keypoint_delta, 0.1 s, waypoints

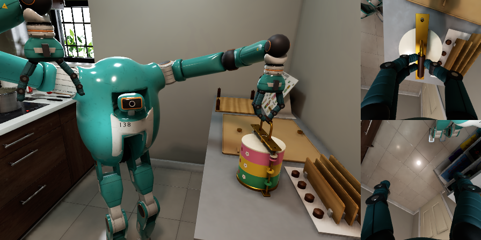R -356 162 609, 0 100 0, 82 0 57, 126, tips 0 -75 146, 12 74 147, -12 74 147. L 310 260 733, 2 100 -1, 100 -1 2, 10, tips 0 14 145, 12 -13 146, -12 -12 147. Base. Camera 519, 1 36 93, 100 -3 0

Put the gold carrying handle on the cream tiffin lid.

R499500500501501500501499500 L500505501490500500510500500t500479490i500515493m500516493 B500499500
